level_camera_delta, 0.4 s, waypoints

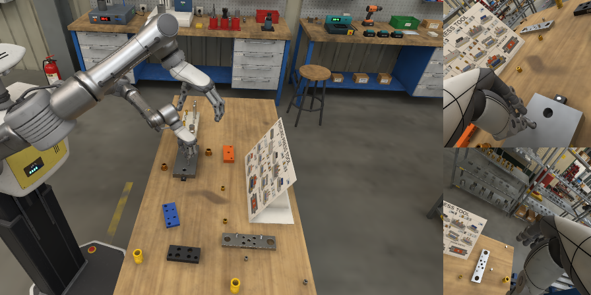R -49 458 740, 0 100 0, 96 0 -29, 104, tips 9 -10 133, 25 112 135, 7 113 135, -11 113 131. L -133 945 1098, 3 100 -3, -85 4 52, 2, tips 17 -40 134, 26 -60 136, 6 -57 135, -11 -46 60. Base. Camera 1031, 2 63 78, 100 -3 0

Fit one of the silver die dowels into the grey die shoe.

R501500500 L500519500500500500498t500490496i498508497m500503499r500501500 B500499500
